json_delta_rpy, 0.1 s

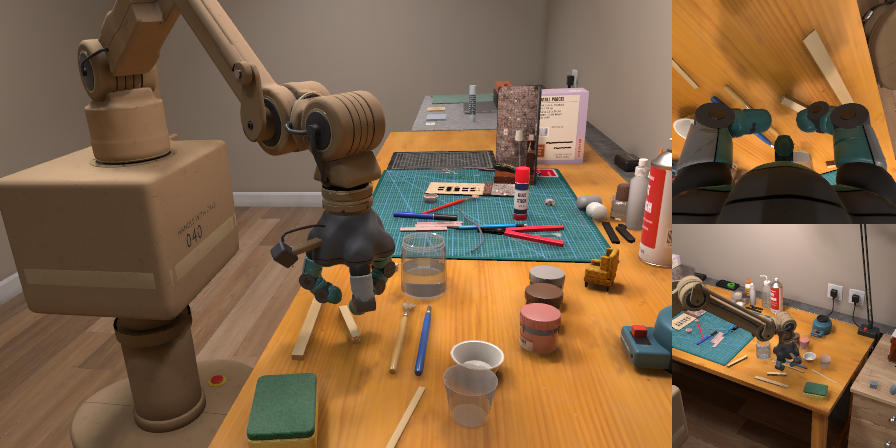R 565 -416 65, 0 0 -100, -40 92 0, 30, tips 0 -25 109, 22 13 108, -22 13 108. Camera 688 -1022 388, -21 92 -34, 98 20 -6

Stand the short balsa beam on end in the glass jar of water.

{"arm": {"grip": 0.21, "thumb": {"thumb_x": 0.0, "thumb_y": 1.4, "thumb_z": -1.4}, "index": {"index_x": -1.5, "index_y": -0.8, "index_z": -0.9}, "middle": {"middle_x": 1.5, "middle_y": -0.8, "middle_z": -0.9}}}
